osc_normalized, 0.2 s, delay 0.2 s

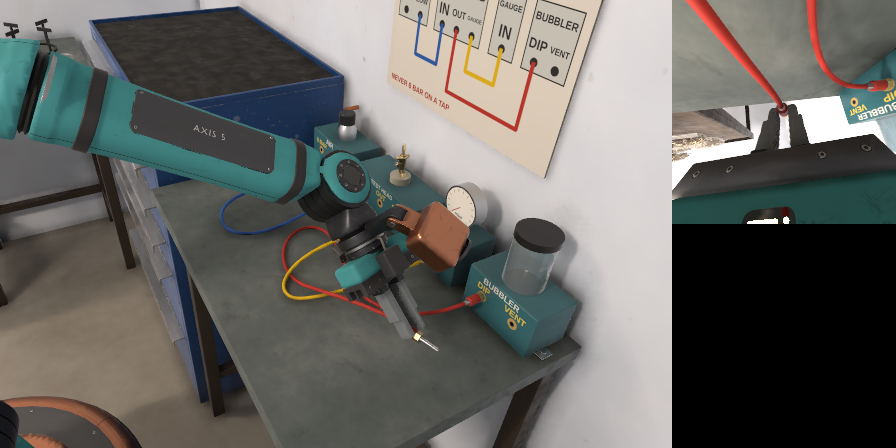R 637 -343 64, 10 -71 -70, 99 15 0, 13. Camera 232 -662 606, 51 62 -59, 79 -61 4

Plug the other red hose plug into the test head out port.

[0.095, 0.266, 0.011, -0.002, 0.000, 0.295, 0.99]
